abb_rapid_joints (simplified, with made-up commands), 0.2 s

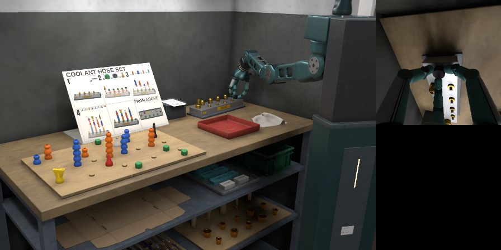R joints -6 69 38 0 -59 -166, 765 96 62, 12 17 -98, -99 9 -10, 25, tips 0 -20 153, 19 11 153, -18 10 153. Torso joints 558. Base. Camera -1182 781 548, 93 -20 -31, -21 -98 2
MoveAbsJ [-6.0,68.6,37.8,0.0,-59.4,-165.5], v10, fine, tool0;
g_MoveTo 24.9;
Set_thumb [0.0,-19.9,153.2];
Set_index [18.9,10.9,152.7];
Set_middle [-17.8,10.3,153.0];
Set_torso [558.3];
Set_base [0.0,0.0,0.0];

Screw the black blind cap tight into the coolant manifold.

MoveAbsJ [-6.6,68.1,38.5,-3.4,-59.8,-161.0], v80, fine, tool0;
g_MoveTo 7.6;
Set_thumb [0.0,-2.9,145.2];
Set_index [-0.1,-0.1,141.7];
Set_middle [1.2,-0.7,142.0];
Set_base [0.1,0.0,0.0];
